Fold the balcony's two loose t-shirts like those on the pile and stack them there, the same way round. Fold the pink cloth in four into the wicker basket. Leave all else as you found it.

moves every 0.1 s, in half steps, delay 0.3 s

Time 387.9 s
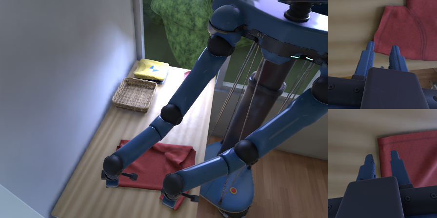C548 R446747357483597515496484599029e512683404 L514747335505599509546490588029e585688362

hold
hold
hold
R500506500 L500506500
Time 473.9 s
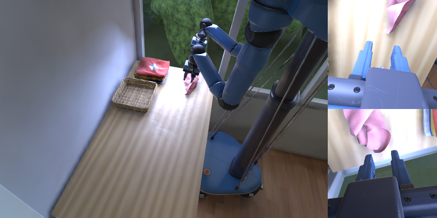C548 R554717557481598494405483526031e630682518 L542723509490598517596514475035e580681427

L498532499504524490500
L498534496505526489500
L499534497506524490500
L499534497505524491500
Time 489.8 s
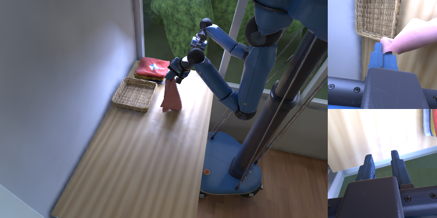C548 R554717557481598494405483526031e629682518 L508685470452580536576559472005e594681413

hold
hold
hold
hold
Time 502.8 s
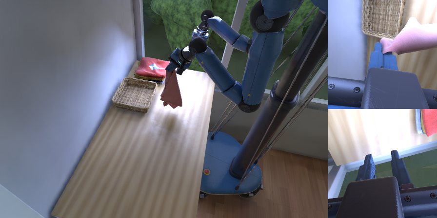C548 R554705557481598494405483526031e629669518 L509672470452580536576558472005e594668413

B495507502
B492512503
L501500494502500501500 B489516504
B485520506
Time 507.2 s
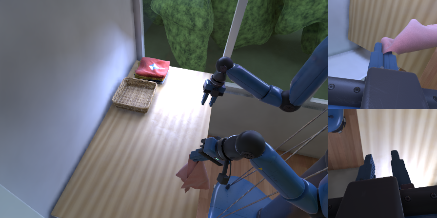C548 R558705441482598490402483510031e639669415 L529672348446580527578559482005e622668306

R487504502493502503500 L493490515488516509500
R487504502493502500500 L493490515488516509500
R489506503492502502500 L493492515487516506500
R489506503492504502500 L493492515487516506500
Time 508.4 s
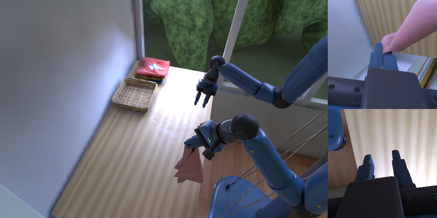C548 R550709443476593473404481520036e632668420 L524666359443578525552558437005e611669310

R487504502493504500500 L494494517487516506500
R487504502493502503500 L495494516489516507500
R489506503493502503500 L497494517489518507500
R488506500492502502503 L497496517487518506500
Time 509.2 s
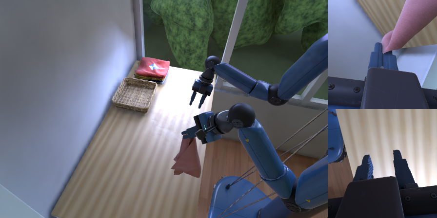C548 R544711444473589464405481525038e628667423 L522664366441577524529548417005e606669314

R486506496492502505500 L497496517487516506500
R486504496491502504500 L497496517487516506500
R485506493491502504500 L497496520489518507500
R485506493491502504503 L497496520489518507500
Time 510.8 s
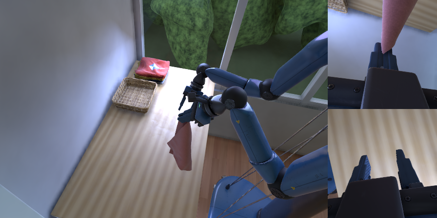C548 R531717438461573444409479536047e621664428 L518661382439575526473511404005e598667323

R497502498
R498498499
hold
hold
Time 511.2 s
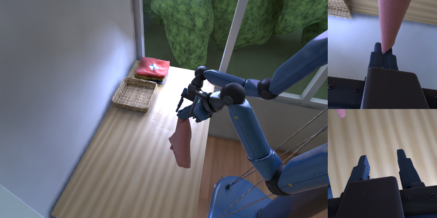C548 R528719436459569441410479538050e619664429 L518661386438574526463503407005e597667325

L500500500
hold
R500502500
R501502498 L498500499
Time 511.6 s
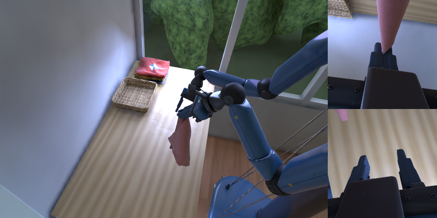C548 R528719435459570441410479538050e619664429 L518661386438574526463503407005e597667325

hold
L501500498
hold
hold
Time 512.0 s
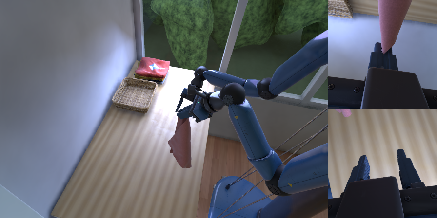C548 R528719435459570441410479539050e619664429 L518661386438574526463503407005e597667325

hold
hold
hold
hold
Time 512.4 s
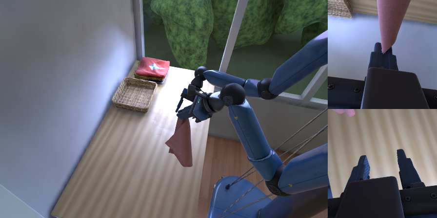C548 R528719435459570441410479538050e619664429 L518661386438574526463503407005e597667325

hold
hold
hold
hold
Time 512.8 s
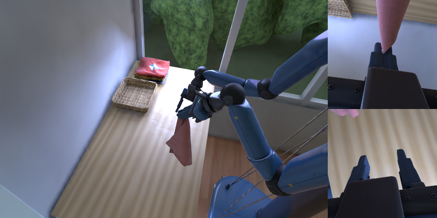C548 R528719435459570441410479539050e619664429 L518661386438574526463503407005e597667325

hold
hold
hold
hold
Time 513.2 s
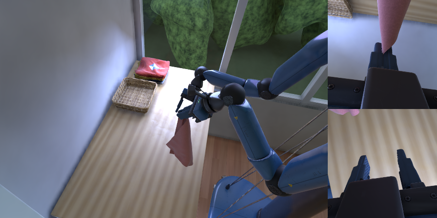C548 R528719435459570441410479539050e619664429 L518661386438574526463503407005e597667325

hold
hold
hold
hold
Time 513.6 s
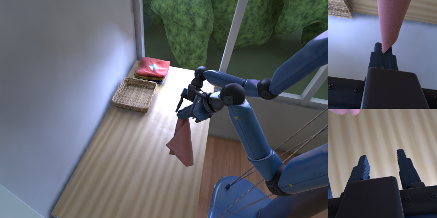C548 R528719435459570441410479539050e619664429 L518661386438574526463503407005e597667325

hold
hold
hold
hold
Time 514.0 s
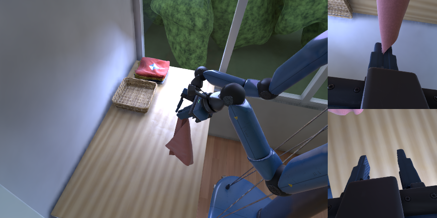C548 R528719435459570441410479539050e619664429 L518661386438574526463503407005e597667325

hold
hold
hold
hold
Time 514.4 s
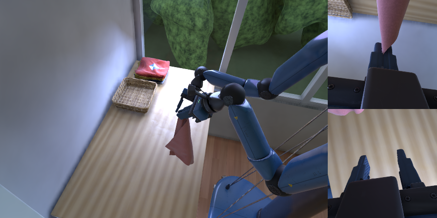C548 R528719435459570441410479539050e619664429 L518661386438574526463503407005e597667325

hold
hold
hold
hold
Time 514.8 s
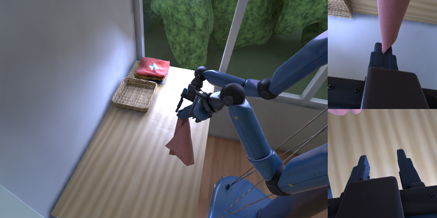C548 R528719435459570441410479539050e619664429 L518661386438574526463503407005e597667325

hold
hold
hold
hold
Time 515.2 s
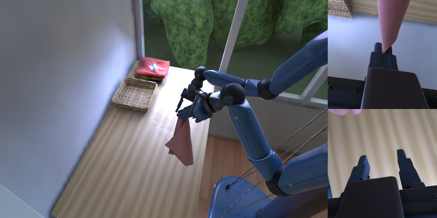C548 R528719435459570441410479539050e619664429 L518661386438574526463503407005e597667325

hold
hold
hold
hold
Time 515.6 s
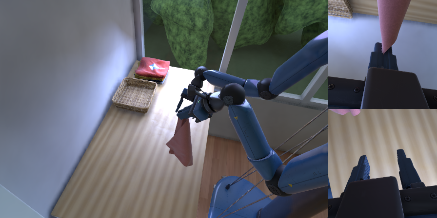C548 R528719435459570441410479539050e619664429 L518661386438574526463503407005e597667325

hold
hold
hold
hold
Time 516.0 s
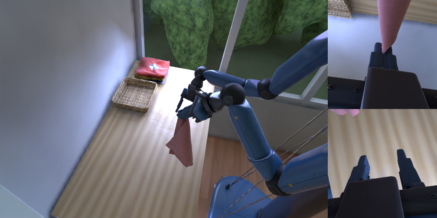C548 R528719435459570441410479539050e619664429 L518661386438574526463503407005e597667325

hold
hold
hold
hold
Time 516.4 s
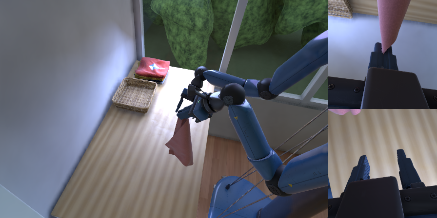C548 R528719435459570441410479539050e619664429 L518661386438574526463503407005e597667325

hold
hold
hold
hold
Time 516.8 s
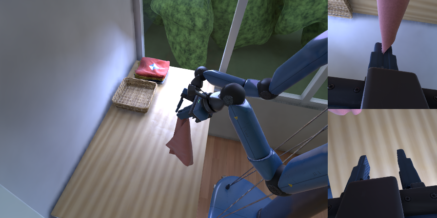C548 R528719435459570441410479539050e619664429 L518661386438574526463503407005e597667325

hold
hold
hold
hold
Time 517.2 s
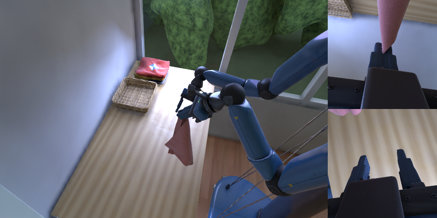C548 R528719435459570441410479539050e619664429 L518661386438574526463503407005e597667325

hold
hold
hold
hold
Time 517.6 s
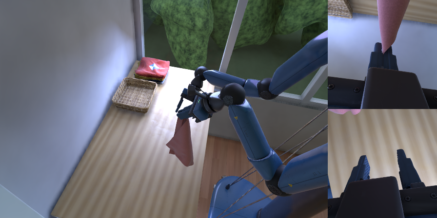C548 R528719435459570441410479539050e619664429 L518661386438574526463503407005e597667325

hold
hold
hold
hold
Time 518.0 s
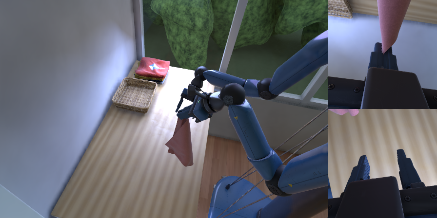C548 R528719435459570441410479539050e619664429 L518661386438574526463503407005e597667325

hold
hold
hold
hold
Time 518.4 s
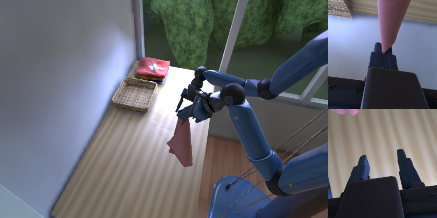C548 R528719435459570441410479539050e619664429 L518661386438574526463503407005e597667325

hold
hold
hold
hold
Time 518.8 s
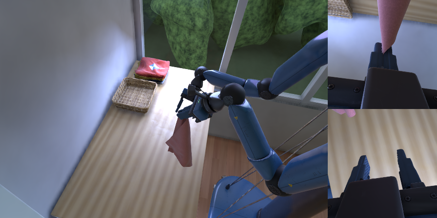C548 R528719435459570441410479539050e619664429 L518661386438574526463503407005e597667325

hold
hold
hold
hold
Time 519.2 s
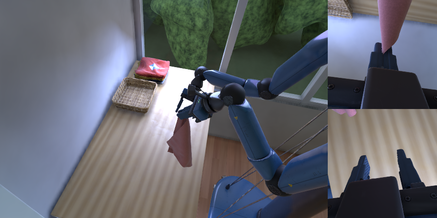C548 R528719435459570441410479539050e619664429 L518661386438574526463503407005e597667325

hold
hold
hold
hold
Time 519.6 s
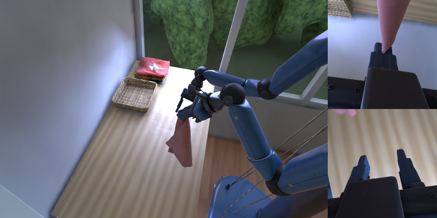C548 R528719435459570441410479539050e619664429 L518661386438574526463503407005e597667325

hold
hold
hold
hold
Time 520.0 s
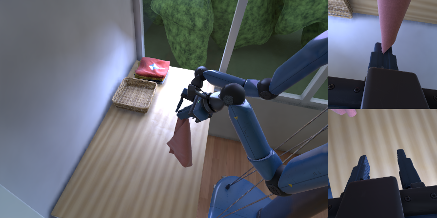C548 R528719435459570441410479539050e619664429 L518661386438574526463503407005e597667325

hold
hold
hold
hold
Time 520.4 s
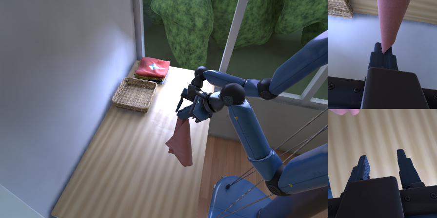C548 R528719435459570441410479539050e619664429 L518661386438574526463503407005e597667325

hold
hold
hold
hold
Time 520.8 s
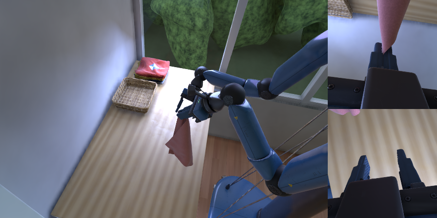C548 R528719435459570441410479539050e619664429 L518661386438574526463503407005e597667325

hold
hold
hold
hold
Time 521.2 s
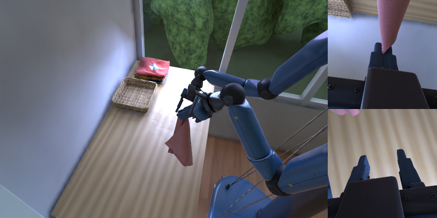C548 R528719435459570441410479539050e619664429 L518661386438574526463503407005e597667325

hold
hold
hold
hold
